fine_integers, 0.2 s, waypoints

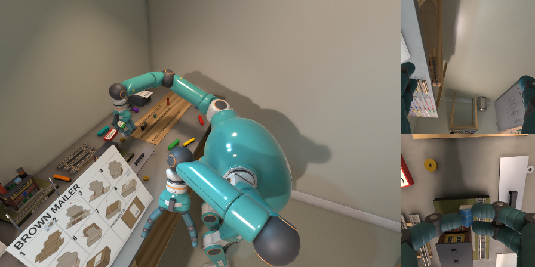R 547 -196 122, 1 0 -100, -91 41 -1, 10, tips 0 -15 130, 12 12 131, -12 12 131. L 299 381 207, 12 47 -88, -96 27 1, 126, tips 0 75 145, 12 -74 147, -12 -74 147. Base. Camera 273 717 866, -9 -77 -63, -100 6 6
54656,-19587,12163,-17034,26312,-117,989,0,-1524,12978,1151,1173,13096,-1151,1176,13082,29935,38147,20742,-16426,21613,4317,12610,0,7515,14544,1152,-7409,14653,-1151,-7409,14653,0,0,0

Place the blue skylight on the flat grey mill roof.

58103,-15132,13163,-17242,26129,-239,0,0,-922,12648,1151,692,12873,-1151,696,12859,29915,38145,20739,-16431,21619,4306,12610,0,7515,14544,1151,-7409,14653,-1152,-7409,14653,-5,-8,-1
